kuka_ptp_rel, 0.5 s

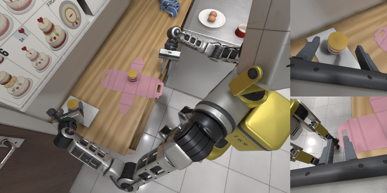R joints 36 22 -36 97 -84 99 -67, 350 -18 85, -46 68 -57, 83 56 0, 23. L joints 8 48 17 87 -105 63 -36, 523 474 92, 77 -27 -57, -33 -94 0, 84. Torso joints 427. Base. Camera 120 349 752, 28 -26 -93, -68 -73 0

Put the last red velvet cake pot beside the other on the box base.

R: PTP_REL {A1 0.01, A2 0.02, A3 0.02, A4 0.08, A5 0.04, A6 0.01, A7 0.06}
L: PTP_REL {A1 5.03, A2 -4.65, A3 -5.56, A4 -8.10, A5 -2.39, A6 -3.74, A7 -6.09}
